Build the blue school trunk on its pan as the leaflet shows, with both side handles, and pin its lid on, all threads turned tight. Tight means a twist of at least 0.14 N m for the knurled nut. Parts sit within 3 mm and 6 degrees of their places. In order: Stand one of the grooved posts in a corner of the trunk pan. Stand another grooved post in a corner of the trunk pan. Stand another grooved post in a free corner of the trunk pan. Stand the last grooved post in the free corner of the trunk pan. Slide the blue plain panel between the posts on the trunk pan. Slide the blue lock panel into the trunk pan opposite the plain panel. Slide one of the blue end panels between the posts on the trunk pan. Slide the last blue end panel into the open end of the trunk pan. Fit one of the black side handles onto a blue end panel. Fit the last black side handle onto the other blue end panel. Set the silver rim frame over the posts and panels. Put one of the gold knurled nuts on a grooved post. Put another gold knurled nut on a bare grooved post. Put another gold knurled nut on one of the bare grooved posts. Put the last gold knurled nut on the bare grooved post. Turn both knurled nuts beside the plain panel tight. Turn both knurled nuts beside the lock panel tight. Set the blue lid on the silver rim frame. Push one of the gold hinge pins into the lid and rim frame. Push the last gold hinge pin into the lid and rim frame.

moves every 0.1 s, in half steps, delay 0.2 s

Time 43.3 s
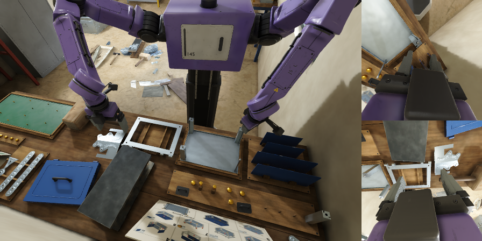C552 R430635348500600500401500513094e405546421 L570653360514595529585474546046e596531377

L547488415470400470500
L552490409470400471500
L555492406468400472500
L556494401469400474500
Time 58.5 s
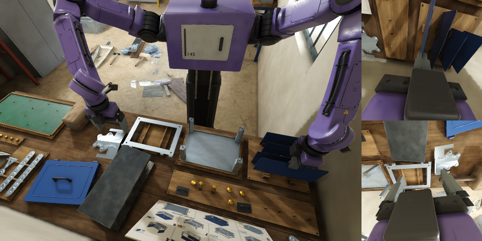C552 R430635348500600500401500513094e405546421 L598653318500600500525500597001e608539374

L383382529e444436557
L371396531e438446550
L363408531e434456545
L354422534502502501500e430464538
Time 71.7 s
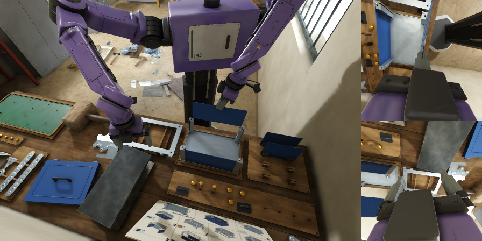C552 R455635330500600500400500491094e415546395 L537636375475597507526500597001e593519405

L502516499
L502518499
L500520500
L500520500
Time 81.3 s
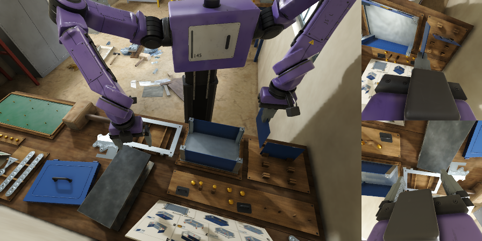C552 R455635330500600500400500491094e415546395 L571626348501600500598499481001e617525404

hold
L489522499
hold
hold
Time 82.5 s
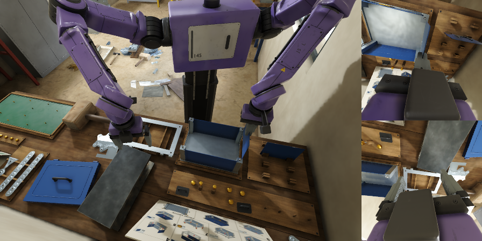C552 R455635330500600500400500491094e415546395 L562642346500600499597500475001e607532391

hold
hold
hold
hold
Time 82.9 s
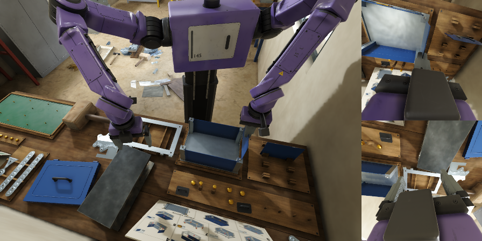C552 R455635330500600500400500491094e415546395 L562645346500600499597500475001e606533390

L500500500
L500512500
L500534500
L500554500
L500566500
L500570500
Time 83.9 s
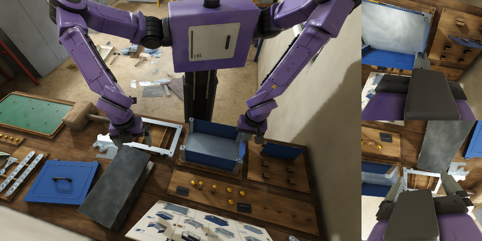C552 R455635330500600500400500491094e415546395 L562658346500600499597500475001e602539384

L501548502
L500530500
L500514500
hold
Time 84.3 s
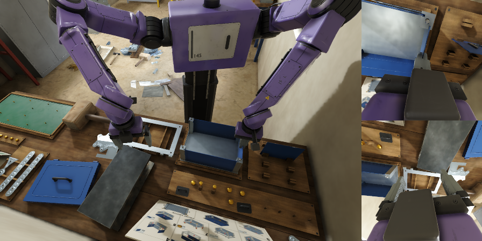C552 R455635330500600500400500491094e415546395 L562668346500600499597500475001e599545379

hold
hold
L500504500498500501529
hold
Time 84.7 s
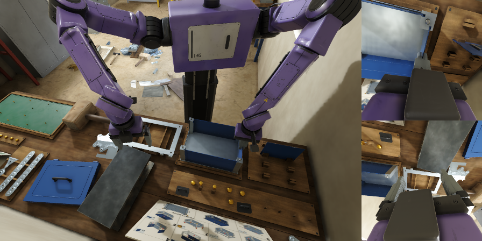C552 R455635330500600500400500491094e415546395 L562670346500600499597500475001e599546379

hold
L500498500500500500500
L500480500
L500450500
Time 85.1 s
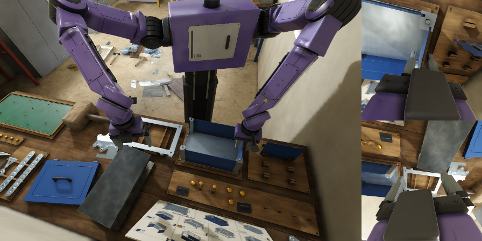C552 R455635330500600500400500491094e415546395 L562670346500600499597500475030e598546378

L502428499500482500500
L504424501500448500500
L509432501501416502500
L513444500501396502500
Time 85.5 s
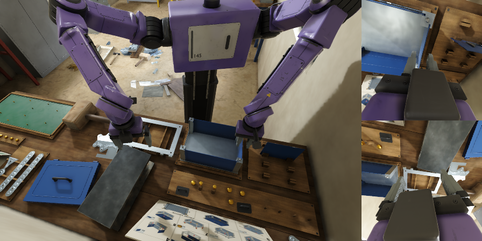C552 R455635330500600500400500491094e415546395 L562663346500600499598500479030e600543381

L519454500501390502500
L525462499502388501500
L531468499502386499500
L535474498502386499500e467468529
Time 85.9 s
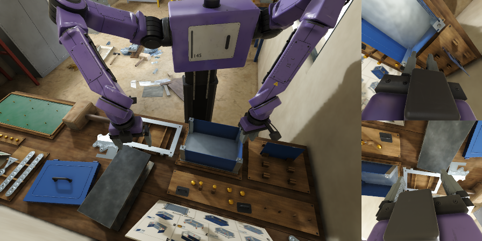C552 R455635330500600500400500491094e415546395 L564654346500600499594501533030e598534387

L539480498500386500500e466472525
L543486497500388500500e471478521
L547492496500388500500e476484516
L551498497500388500500e476490511
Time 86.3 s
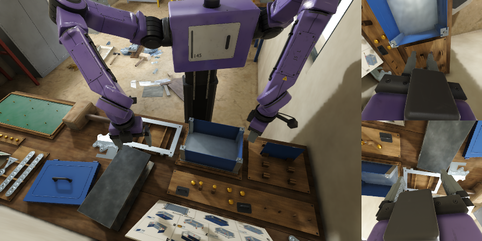C552 R455635330500600500400500491094e415546395 L570650346500600499557501582030e593529392

L553500496500386500500e478492509
L556504498500386500500e478496505
L556508498501386502500e481500500
L558512497501388502500
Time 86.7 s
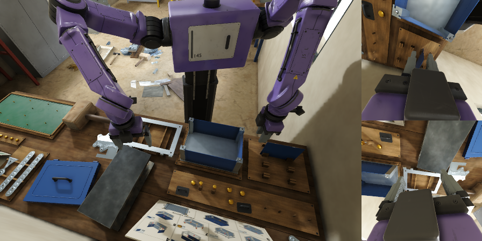C552 R455635330500600500400500491094e415546395 L578649345500600499497501600030e589526394

L558514497500388500500
L558516497500388500500
L558518497500388500500
L556520498500388500500
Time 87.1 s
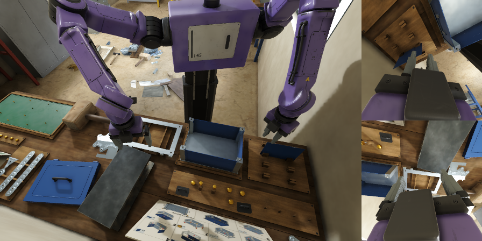C552 R455635330500600500400500491094e415546395 L587651345500600499439500579030e587527393

L553520496500386500500
L551520497500386500500
L549520497500386500500
L546520499500388500500
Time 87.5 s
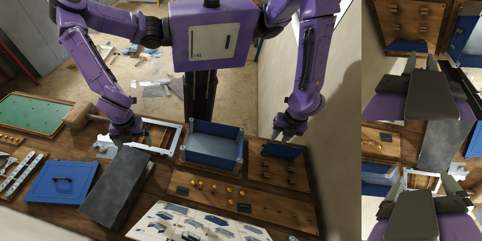C552 R455635330500600500400500491094e415546395 L595654345500600500404500528030e585529391

L541518498500388500500
L537518499500388500500e478524482
L533516498500386500500e485522484
L527514498500388500500e490518486
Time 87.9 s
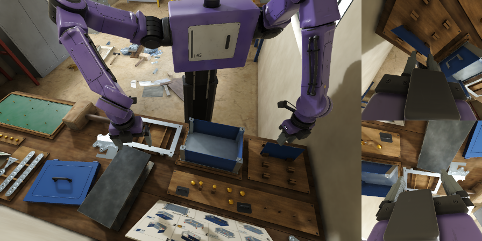C552 R455635330500600500400500491094e415546395 L603657344500600500406500467030e583533388

L520510498500388500500e499512490
L516508499500388500500e498510492
L511506501500406500500e501506496
L506502500500438500500e499502498
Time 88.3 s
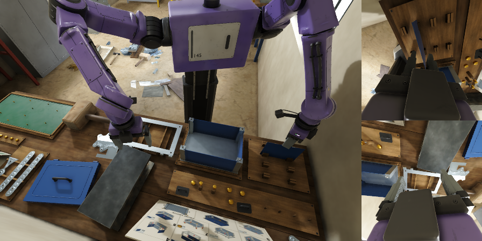C552 R455635330500600500400500491094e415546395 L607659344500600500443500418030e581536386

hold
hold
hold
hold
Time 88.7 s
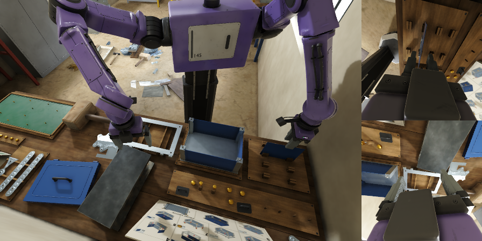C552 R455635330500600500400500491094e415546395 L608660344500600500474500403030e581537385

L501520502498500501500
L501542502
L499558502
L501560502
L501546502
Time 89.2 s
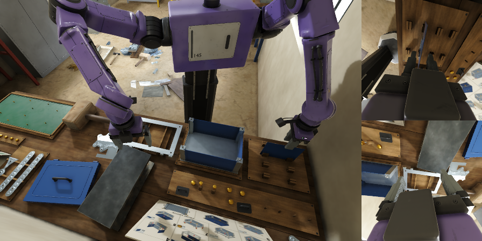C552 R455635330500600500400500491094e415546395 L608662344500600499475499403030e582538384

L501530502
L500514500
L498506501500500500470
hold
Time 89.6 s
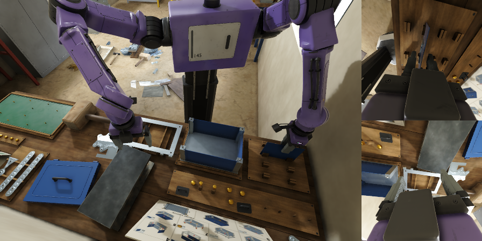C552 R455635330500600500400500491094e415546395 L608670344500600499475499403030e585543380

hold
hold
L501498502500500500500
L501480502
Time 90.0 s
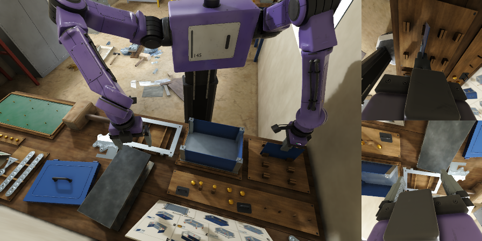C552 R455635330500600500400500491094e415546395 L608671344500600499475499403001e585543380

L501460502
L501442502
L499438502500506500500
L494442502500534500500
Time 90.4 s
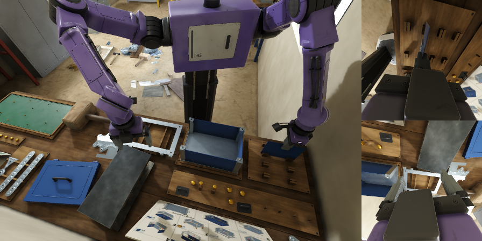C552 R455635330500600500400500491094e415546395 L608668344500600499475499403001e584542381

L490450501499568498500
L476454503499596498500
L464452507499608498500
L449448509502612499500
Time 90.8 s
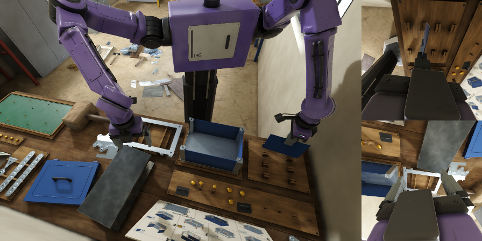C552 R455635330500600500400500491094e415546395 L607659345500600499455499411001e583535386

L436444511502612499500
L424440513502614499500
L413436516500614500500e484456557
L403434517500614500500e481458560
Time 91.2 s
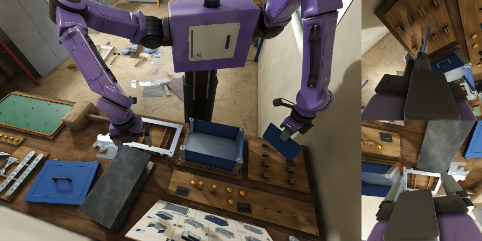C552 R455635330500600500400500491094e415546395 L600652346500600499415499447001e584528392

L395432520499612498500e483460562
L387430520499612498500e489464560
L381428522502612499500e496468556
L377428523502614499500
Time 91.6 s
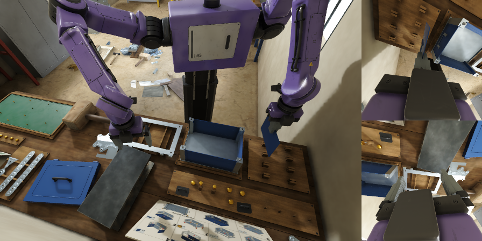C552 R455635330500600500400500491094e415546395 L585641348500600499400500507001e581521401

L373428522502614499500
L369428523500614500500
L367428522500612500500
L367430524501612502500
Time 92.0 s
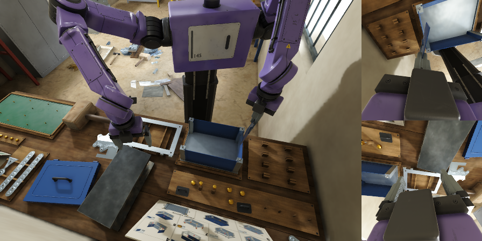C552 R455635330500600500400500491094e415546395 L566630351501600499423501564001e580517410

L367434524500612500500
L369438523501612502500
L373442522502612499500
L379444520502612501500
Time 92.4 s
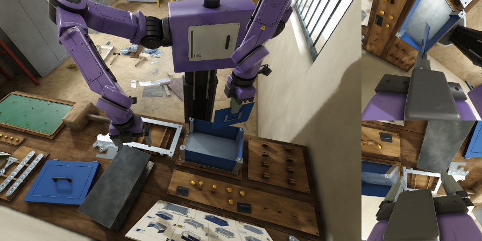C552 R455635330500600500400500491094e415546395 L542618355501600499483501599001e581515413

L385450521500614500500
L391456519501614502500e484522461
L399462518501612502500
L409470517500612500500
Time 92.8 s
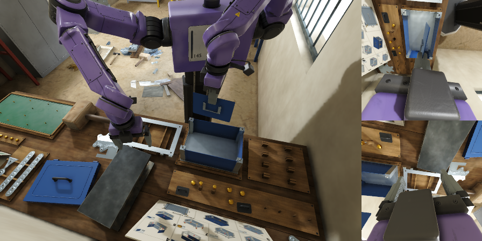C552 R455635330500600500400500491094e415546395 L525610358501600500537500593001e581517408

L419476514500612500500
L431486513500612500500
L442494509501612502500
L459504508501612502500
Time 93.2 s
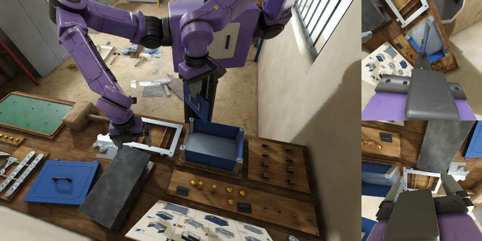C552 R455635330500600500400500491094e415546395 L509605361501600499589499546001e578522402

L472510504501608502500
L484510503500578500500
L492506500500544500500
L496502501
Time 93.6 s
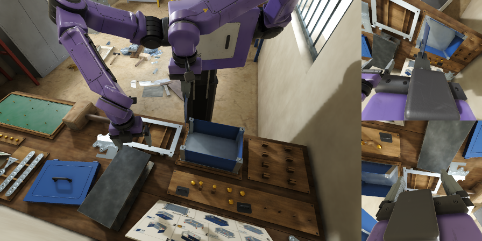C552 R455635330500600500400500491094e415546395 L502605362500600500599500487001e577528394

hold
hold
hold
R500504500 L502504499
R500514500e500516500 L502514499e502516499
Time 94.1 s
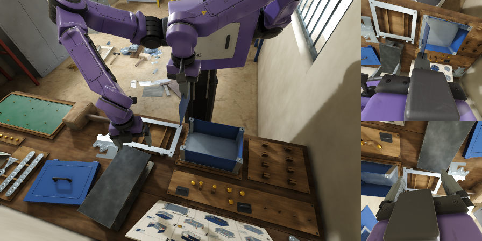C552 R455635330500600500400500491094e415546395 L501606362500600500597500475001e577530392

R500532500e500534500 L500532500e502534499
R500550500e500550500 L500550500e502550499
R500566500e501558498 L500564500e499558498
R500568500e501560498 L500566500e499560498
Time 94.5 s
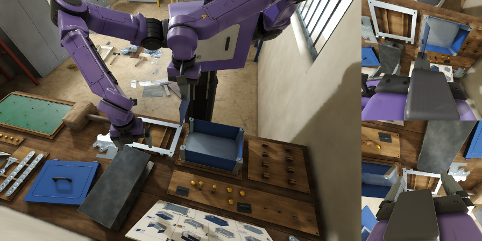C552 R455638330500600500400500491094e415547395 L501609362500600500597500475001e577532391

R500566500e501560498 L500564500e499560498
R502558499e500558500 L501560502e500558500
R500554500e500558500 L501556502e500556500
R500554500e500556500 L501556502e500556500
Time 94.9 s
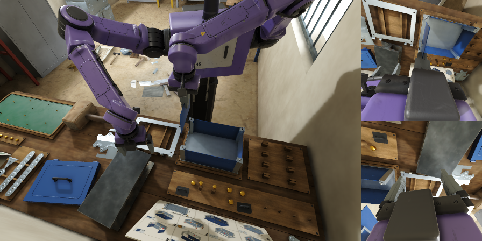C552 R455648330500600500400500491094e415557394 L501619362500600500597500475001e577541391

R500552500e499554502 L500552500e502554501
R500542500e499552504 L500542500e503552503
Le503536503
R502510501
